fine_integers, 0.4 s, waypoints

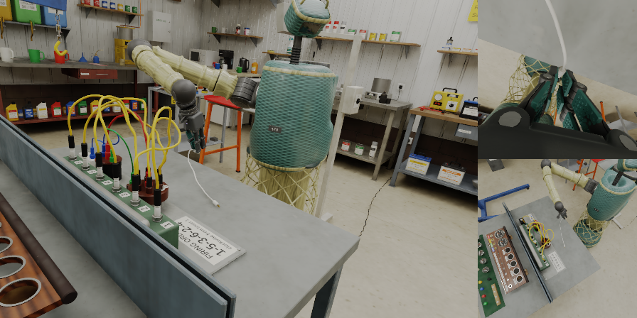R 488 -217 88, -34 11 -93, -23 -97 -3, 10. Base. Camera 1484 376 467, -87 -36 -34, -42 90 11
48800,-21723,8824,-29963,3443,5520,971,0,0,0

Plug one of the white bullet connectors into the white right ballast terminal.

43961,-37493,9128,-30730,2461,3128,0,-2,0,-2
